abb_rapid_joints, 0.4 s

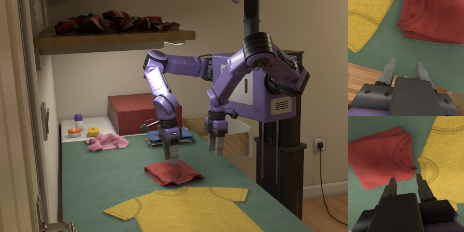R joints 103 7 65 84 -46 -83 -77, 468 36 882, -7 0 -100, 15 99 -1, 50. L joints 122 22 55 139 -72 -65 118, 284 59 884, 7 -1 -100, -15 -99 0, 50. Torso joints 735. Base. Camera 1261 1384 1398, -50 -84 -22, -85 52 -4
T_ROB_R: MoveAbsJ [103.1,6.8,65.0,84.4,-45.7,-82.9,-77.5], vmax, fine, tool0;
T_ROB_R: g_MoveTo 49.6;
T_ROB_L: MoveAbsJ [122.0,22.3,55.2,138.9,-71.8,-64.7,117.7], vmax, fine, tool0;
T_ROB_L: g_MoveTo 49.6;
Set_torso [735.0];
Set_base [0.0,0.0,0.0];

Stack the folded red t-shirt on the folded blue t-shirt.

T_ROB_R: MoveAbsJ [104.7,4.8,61.4,81.5,-42.4,-81.6,-65.4], vmax, fine, tool0;
T_ROB_L: MoveAbsJ [118.7,21.7,56.3,133.6,-70.5,-67.8,99.6], vmax, fine, tool0;
Set_base [-0.2,0.0,0.0];
